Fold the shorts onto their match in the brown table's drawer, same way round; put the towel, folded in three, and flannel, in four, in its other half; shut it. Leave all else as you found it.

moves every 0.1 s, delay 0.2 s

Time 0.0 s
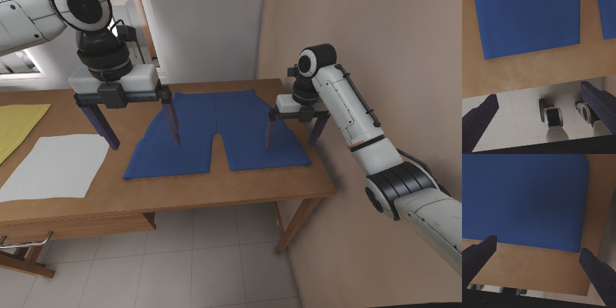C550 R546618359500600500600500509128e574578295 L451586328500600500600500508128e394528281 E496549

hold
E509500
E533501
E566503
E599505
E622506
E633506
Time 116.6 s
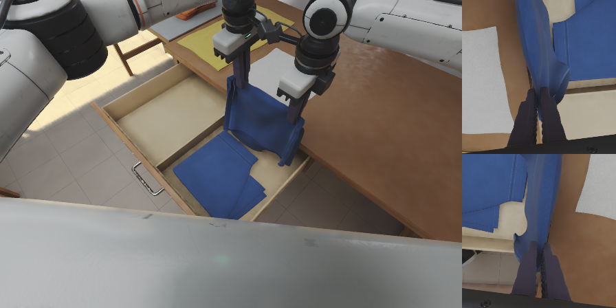C561 R541604335509599509570488570008e599536289 L508604367509599509430512430007e447536310 E506560

hold
hold
hold
hold
hold
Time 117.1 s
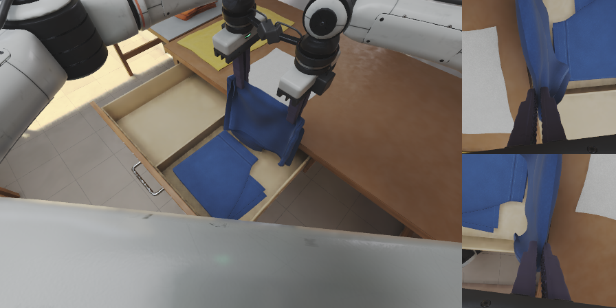C561 R541604335509599509570488570008e599536289 L508604367509599509430512430007e447536310 E506560

R500506499 L499505500
R499512498 L499511500
R499518497 L498518500
R498521497 L497521499e498507500
R496524496500500499500 L496524496501500499500
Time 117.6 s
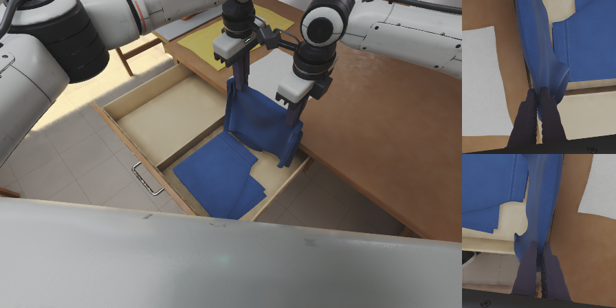C561 R540609334509599509570488570008e599539289 L508608367509599509430512430007e447538310 E506560

R495524494501501498500 L494524495
R493524492 L491525493501500499500
R491524490502500499500 L490523491502500498500
R488522489502500498500 L488522488502500498500
R486520486501500498500 L485519487502500498500
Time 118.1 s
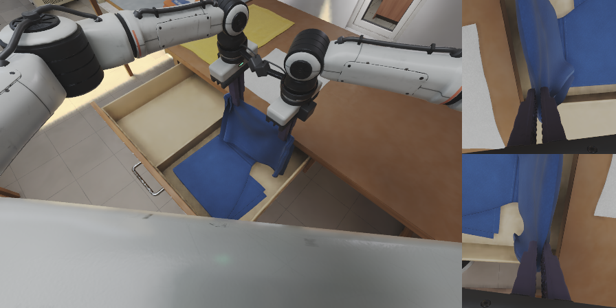C561 R536623330511599511570484570008e596546290 L504623363511599511430516430007e439545310 E506560

R483516483501500498500e489507504 L483516484
R481514481502500499500e487505505 L481514481501500499500
R480512480502500499500e485507505 L479512480502500499500
R480511480501500498500 L478511480501500498500
R480510480501500498500 L479510481501500498500
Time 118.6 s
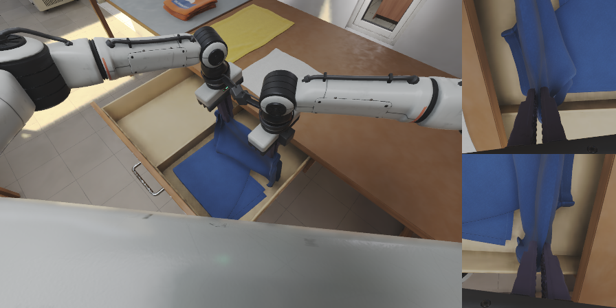C561 R528631322514598514569480569008e589550292 L495631354514598514431520431007e423549307 E506560

R481510481501500499500 L481510482501500499500e474501491
R484509484 L484510484e481500493
R488509488500500500500 L488508488500500500500e486501494
R494506493 L492505494e493501497
hold
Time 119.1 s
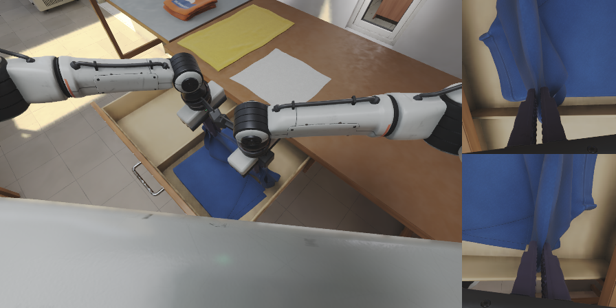C561 R519636313516597516569478569008e581555294 L486636345516597516431523431007e410551303 E506560

L500500500
hold
hold
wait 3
R496503497 L496504498
R492507493 L492508494
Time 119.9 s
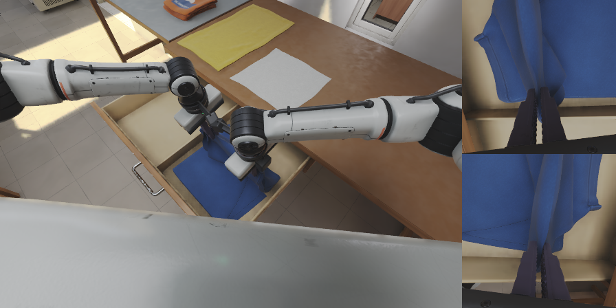C561 R518637312516597516569478569008e580555294 L485637345516597515431522431007e409550303 E506560

R489511489 L488512490
R487513487 L485514487
R484516485 L483517484
R482519482 L482519484
R482520482499500501500 L481519483500500501500
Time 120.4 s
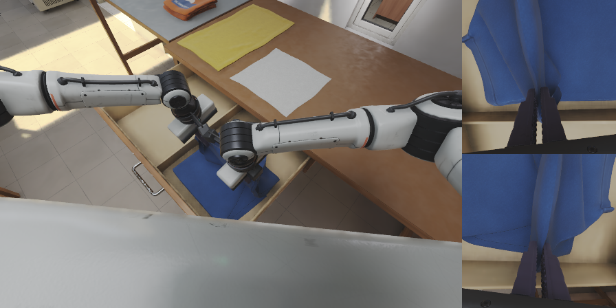C561 R512643306516597516569478569008e574560294 L479643339516597516431522431007e403553299 E506560

R482519482 L482519483499500502500
R483519482498500501500 L482519483498500502500
R483518483498500502500 L482518484498500502500
R484517485498500502500 L483517484499500502500
R485516485498500502500 L485516485499500502500
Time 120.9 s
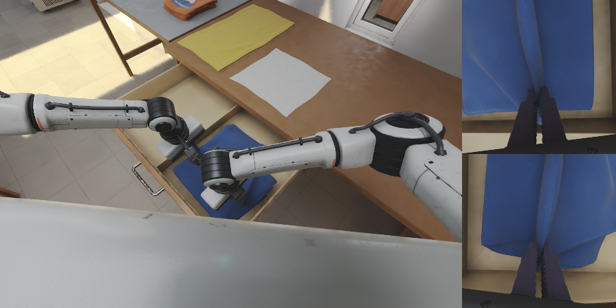C561 R501655296514598513569481570008e565569291 L469655329514598513431519430007e397557294 E506560

R487514486498500502500 L486515487498500502500
R489512489499500502500 L488513490498500502500
R491510492 L491510492
R494507494e495502499 L493507495
L496504497
